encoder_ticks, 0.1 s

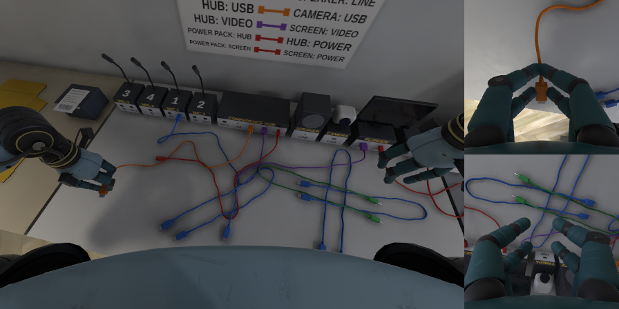R joints 92 107 -84 139 96 -96 -58, 290 -370 190, 0 0 -100, 0 100 0, 27, tips 19 -21 131, 19 21 131, -19 21 131, -19 -21 131. L joints 98 100 -109 138 -100 83 -50, 303 344 100, 0 1 -100, 2 -100 -1, 0, tips 19 2 130, 19 -7 131, -19 -13 131, -19 13 131. Torso joints 665. Base. Head 0 60. Camera 118 0 568, 50 0 -87, 0 -100 0
3100,3263,1096,3625,3141,953,1390,27,19,-21,131,19,21,131,-19,21,131,-19,-21,131,3161,3185,803,3620,910,2998,1480,0,19,2,130,19,-7,131,-19,-13,131,-19,13,131,665,0,0,2048,2047,2732

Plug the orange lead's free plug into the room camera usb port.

3100,3264,1096,3625,3141,953,1390,27,19,-22,132,19,22,131,-19,21,132,-19,-21,131,3152,3083,807,3626,917,2980,1820,0,18,-30,106,19,37,90,-19,32,93,-19,-32,93,665,0,0,2048,2047,2731
